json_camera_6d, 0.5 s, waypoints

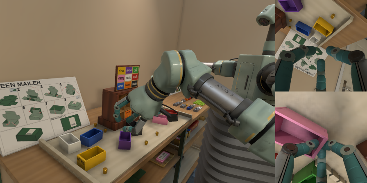R 104 158 1101, -9 97 24, -96 -15 24, 2, tips 0 -13 146, 6 4 145, -5 4 145. L -38 93 512, -53 60 60, 22 78 -59, 24, tips 0 20 147, 17 -10 147, -17 -10 147. Base. Camera 456, 9 -97 -24
{"right": {"position": [0.104, 0.158, 1.101], "rotation": [-0.271, 0.206, -0.940, -0.959, -0.147, 0.244], "gripper": 0.002, "thumb": [0.000, -0.013, 0.146], "index": [0.006, 0.004, 0.145], "middle": [-0.005, 0.004, 0.145]}, "left": {"position": [-0.038, 0.093, 0.512], "rotation": [0.820, 0.181, 0.544, 0.220, 0.777, -0.591], "gripper": 0.024, "thumb": [0.000, 0.020, 0.147], "index": [0.017, -0.010, 0.147], "middle": [-0.017, -0.010, 0.147]}, "base": [0.000, 0.000, 0.000]}

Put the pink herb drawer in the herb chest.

{"right": {"position": [0.105, 0.124, 1.085], "rotation": [-0.178, 0.221, -0.959, -0.980, -0.133, 0.152], "gripper": 0.020, "thumb": [0.000, 0.010, 0.132], "index": [-0.019, -0.011, 0.124], "middle": [0.020, -0.011, 0.124]}, "left": {"position": [-0.038, 0.093, 0.512], "rotation": [0.819, 0.182, 0.544, 0.220, 0.776, -0.591], "gripper": 0.023, "thumb": [0.000, 0.020, 0.146], "index": [0.017, -0.010, 0.147], "middle": [-0.017, -0.010, 0.147]}, "base": [0.000, 0.000, 0.000]}
